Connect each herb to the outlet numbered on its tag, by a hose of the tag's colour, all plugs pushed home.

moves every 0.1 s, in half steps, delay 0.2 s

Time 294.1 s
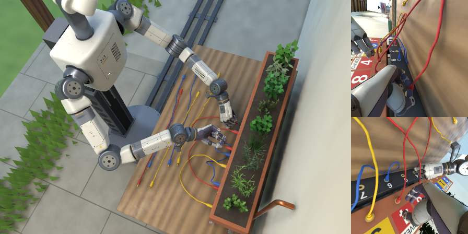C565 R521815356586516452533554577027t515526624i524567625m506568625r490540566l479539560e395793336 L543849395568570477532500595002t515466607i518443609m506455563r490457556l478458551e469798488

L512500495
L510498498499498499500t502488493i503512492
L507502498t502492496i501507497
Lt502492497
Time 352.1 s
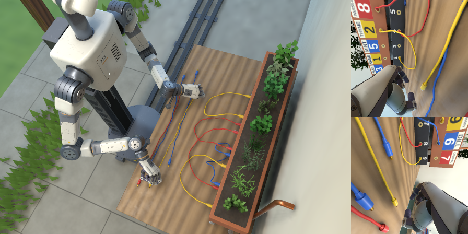C565 R430848317469567432591500459015t517525607i517568608m507543574r490540566l479539560e340811357 L495848448538567564413501550016t517475607i517432608m506457574r490460566l479461560e424821505

R499538501t501505500i501495500 L496540502499504501500t501495500i501505500
R500522500 L499522499
R500510500i501495500 L500510500500502500500i501505500
Rt500502500i500495500 Li500505500
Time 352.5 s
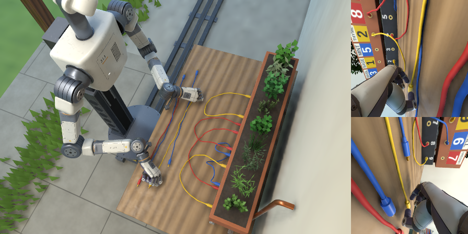C565 R429856318470567432591500459012t517528607i518566608m507543574r490540566l479539560e340812359 L494857448540567562416500554012t517472607i518434608m506457574r490460566l479461560e424821508

Ri500495500 Lt500498500i500505500
Rt500502500i501495500 Lt500498500i500505500
Rt500503500i501495500 Lt501497500i501505500
Rt500504500i501495500 Lt501496500i501505500
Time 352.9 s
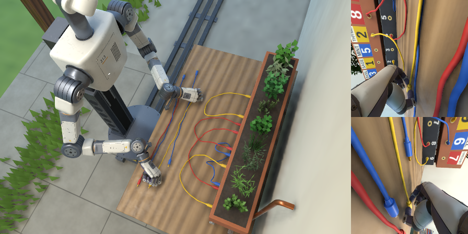C565 R429857318470567432591500459005t518531607i518559608m507543574r490540566l479539560e340812359 L494857448541567562416500555005t517469607i518440608m506457574r490460566l479461560e424821509

Rt500501499i500498499 Lt500499499i500502499
R500502500t501505496i501495496m500500498r500500497l500500498 Lt501495497i501505497m500500498r500500498l500500498
Rt501510494i501491493m500500497l501500497 Lt501491495i502509494m500500497r500500497l501500497
Rt501511494i502490494m500500497r500500497 Lt501493497i501507496m500500497r500500497
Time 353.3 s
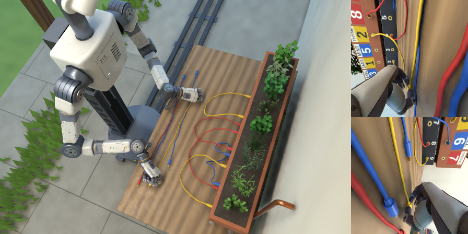C565 R429857318470567432591500459003t518532606i519557608m507543574r490540566l479539559e340812359 L494857448541567562416501555003t517467606i518442608m506457574r490460566l479461560e424821509

Rt501511495i502488494m500500497r500500497l501501497 Lt501493496i501508495m500500497r500500497l501499497
Rt501511494m500500497r500500497 Lt501491496i501509495m500500497r500500497
Rm500500497r500500497l500500498 Lt501493496i502508495m500500497r500500497l500500498
Rm500500497r500500497l500500498 Lt501492496i502510495m500500497r500500497l500500498
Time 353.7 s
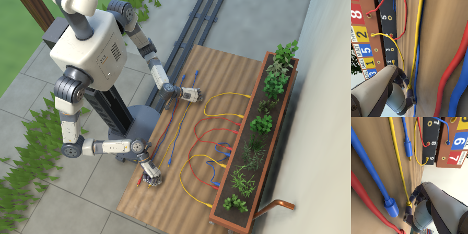C565 R429857318470567432591500459002t518533607i518558608m507543570r490540562l479540556e340812359 L494857448541567562416500555003t517467606i518442608m506456570r490460562l479460556e424821509

Lt501490495i502511494m500500497l500500498
R500500500m500500497r500501497l500501498 L500500500m500500497r500499497l500499498
R504490504 L504490501m500500497l500499498
R513478512m500500497l500501498 L509478502t501492496i502509495
R531462528500492503500 L520466507499506501500t501496497i501506497m500499498r499499498l500499498
